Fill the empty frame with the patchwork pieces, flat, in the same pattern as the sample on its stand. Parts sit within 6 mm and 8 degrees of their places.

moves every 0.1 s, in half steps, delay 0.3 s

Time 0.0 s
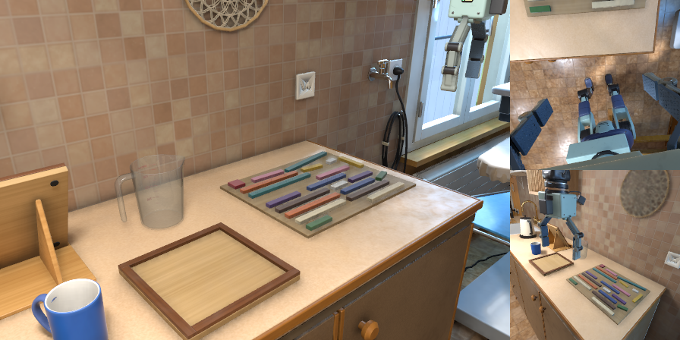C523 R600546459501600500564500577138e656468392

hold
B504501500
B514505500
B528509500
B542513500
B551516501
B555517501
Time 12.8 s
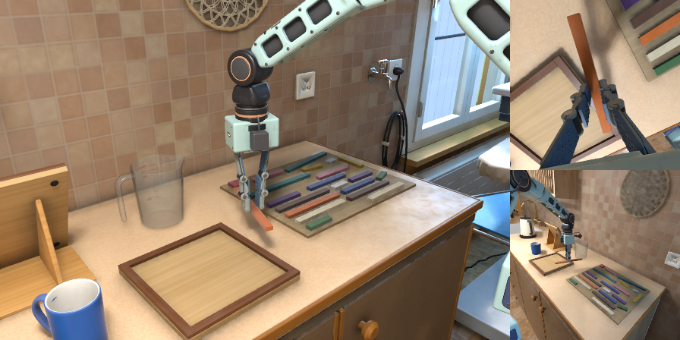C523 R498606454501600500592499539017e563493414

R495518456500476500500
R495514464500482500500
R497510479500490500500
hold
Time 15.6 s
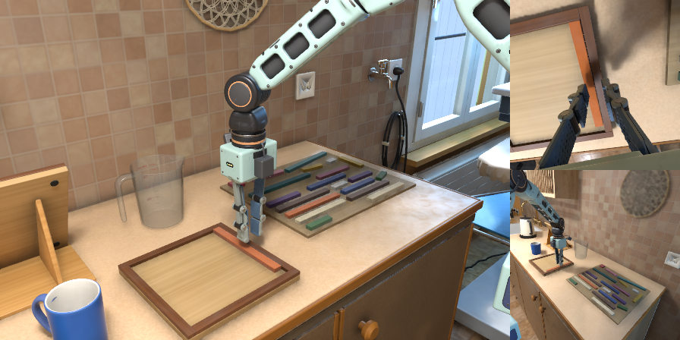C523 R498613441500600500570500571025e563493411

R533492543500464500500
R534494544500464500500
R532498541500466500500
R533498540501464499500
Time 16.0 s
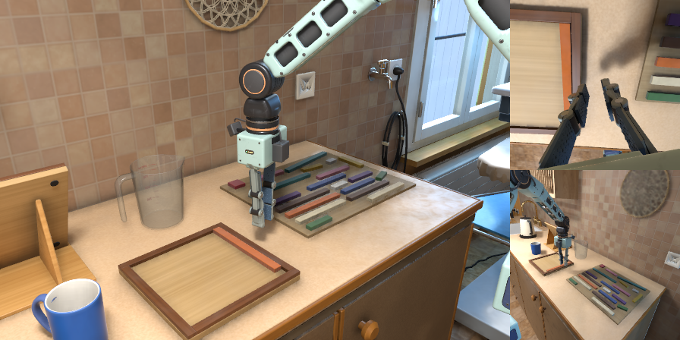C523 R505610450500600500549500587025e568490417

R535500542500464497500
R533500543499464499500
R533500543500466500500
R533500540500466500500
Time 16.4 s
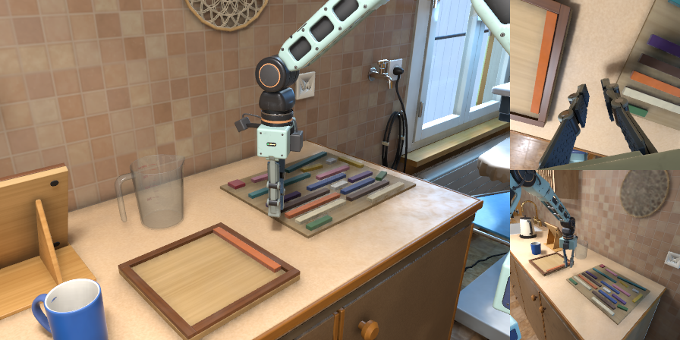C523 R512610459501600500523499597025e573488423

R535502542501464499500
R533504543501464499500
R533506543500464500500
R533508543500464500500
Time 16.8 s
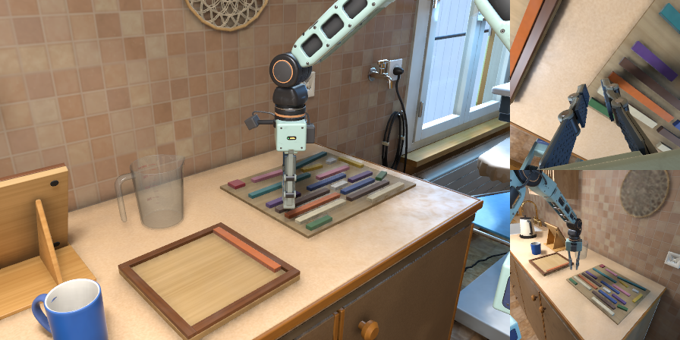C523 R519610468501600500496500600025e577487429

R534512544500464500500
R533514540500464500500
R533516540501466499500
R531518537501468499500
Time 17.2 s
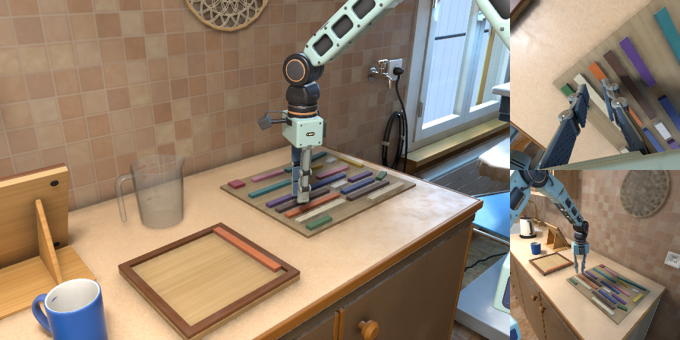C523 R527611477501600500469500595025e581487435

R527518533500472500500
R520514525500478500500e503508516
R513510518500486500500
R507506507501492499500
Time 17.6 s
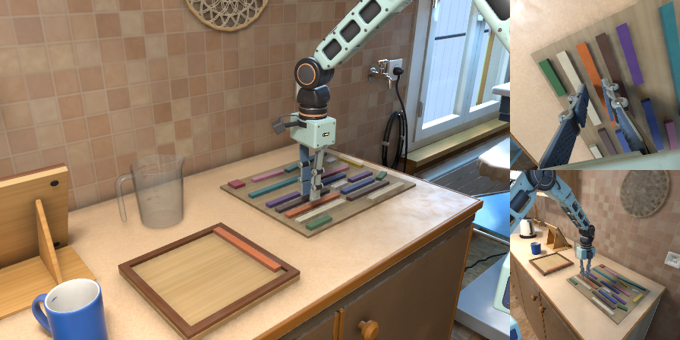C523 R533615486501600501446500584025e585488441

R503502503
R499500499500500500500
hold
hold
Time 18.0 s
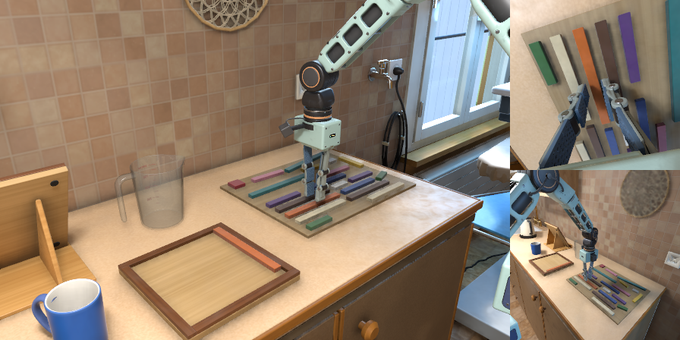C523 R536617489501600501438500579025e585490444

R499510499499500501500
R499518496497500503500
R499520499
R499518499
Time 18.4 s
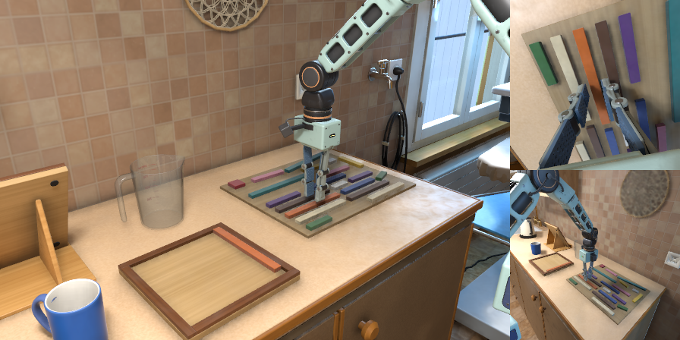C523 R536617489501600501438500579025e585490444

R500512500
R500508500
hold
hold
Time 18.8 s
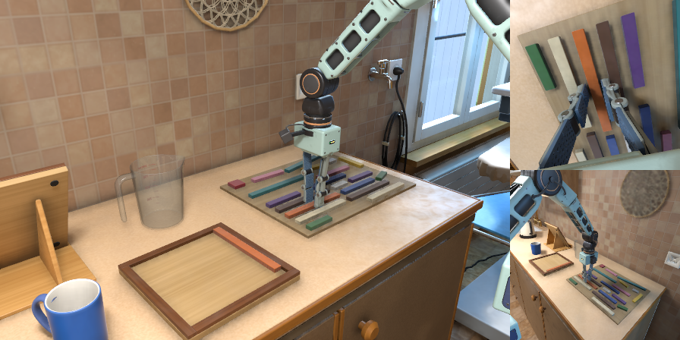C523 R536621488500600499438501579025e585491446

hold
R500500500500500500489
hold
hold
hold
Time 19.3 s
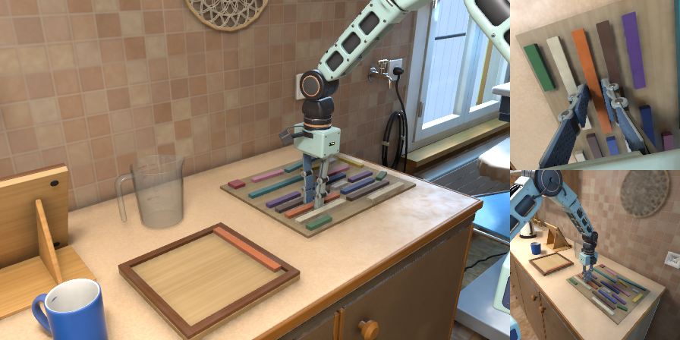C523 R536622488500600499438501579024e584492446

R500490500
R499472499500500500495
R486456491
R466448477
R441452461
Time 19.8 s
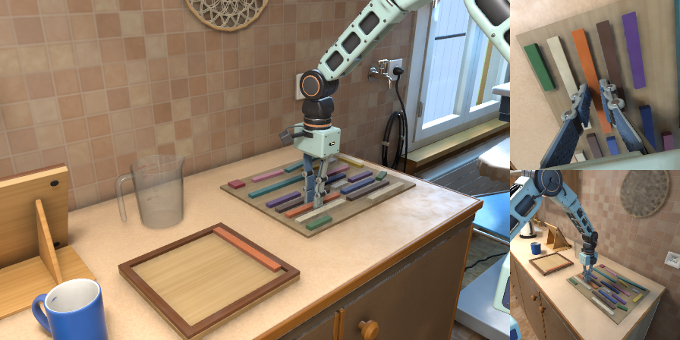C523 R536621488500600499438501579018e584492446

R422466449500498500500
R412480444
R411492443500498500500
R408498440500498500500
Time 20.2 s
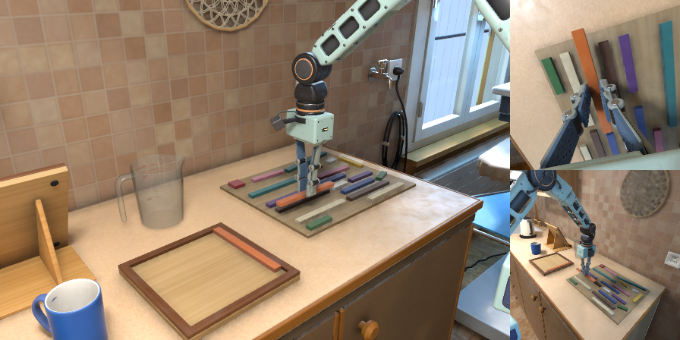C523 R529611484500600499438500579017e584488441

R410502441
R410500441500498500500
R410500441
R410500441501498501500
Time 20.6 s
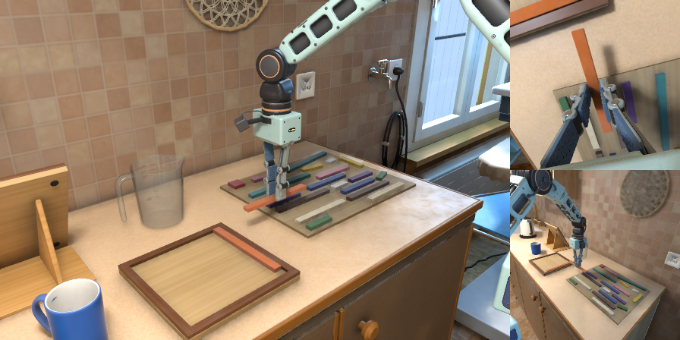C523 R509608471501600500437501578017e575492436

R411502443
R410506441
R410514441499498501500
R418520447
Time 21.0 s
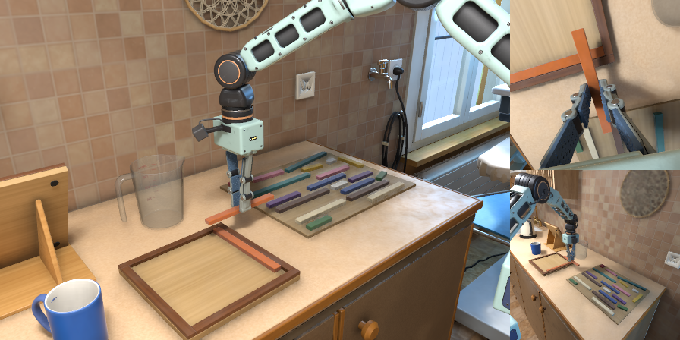C523 R489608458501600500436501577017e563500431

R428524452501498501500
R443524463
R460520474
R475514484
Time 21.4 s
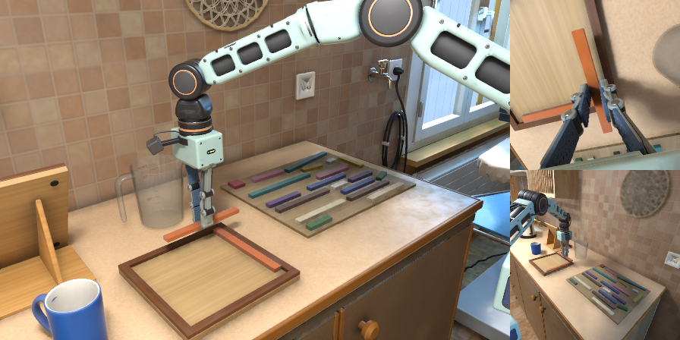C523 R470611446502600500436501576017e551515426

R489506494
hold
hold
hold
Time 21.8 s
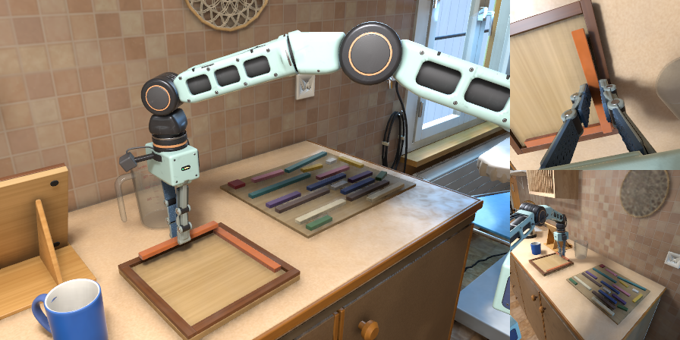C523 R461615440501600501435500576017e544527422

R500508500499500501500
R500516497
R500520500
R501518501
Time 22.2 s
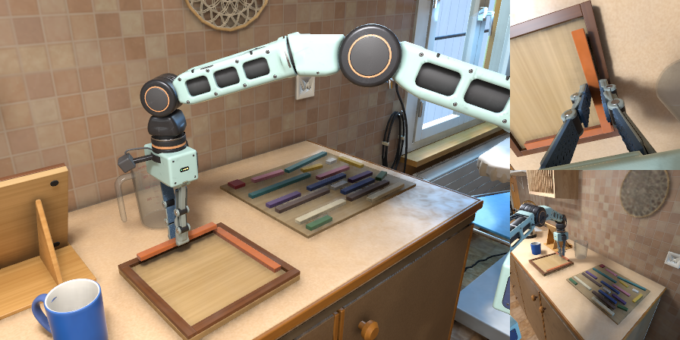C523 R460615439501600501435500576017e544527422

R500512506
R500504508
hold
hold
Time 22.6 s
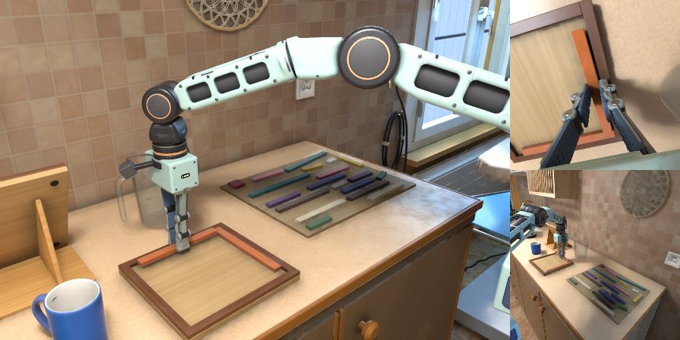C523 R460619439500600500435500576017e544528422

hold
R501500501500500500510
R501500501500500500509
hold
